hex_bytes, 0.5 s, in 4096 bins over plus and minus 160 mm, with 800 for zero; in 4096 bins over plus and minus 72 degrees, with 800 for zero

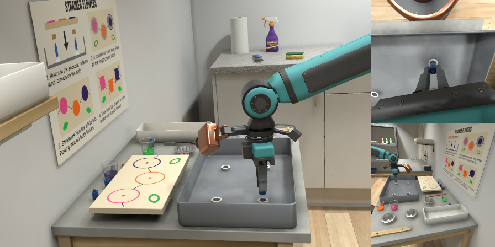R 153 492 1045, 0 100 0, 1 0 -100, 17. Camera 550, -2 29 96, 100 8 0

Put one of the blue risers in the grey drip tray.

8047FA920800800800FF8
